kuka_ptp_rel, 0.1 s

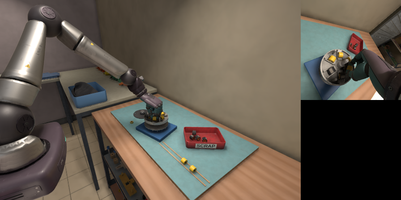R joints -61 45 -44 102 -10 26 76, 549 153 112, 0 0 -100, 80 -60 0, 5, tips 15 33 124, 16 59 125, 7 45 63, -10 43 56, -22 42 51. Torso joints 645. Base. Camera 273 -457 502, 35 84 -41, 92 -40 -3

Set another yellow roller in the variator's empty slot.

GRIP(0.0)
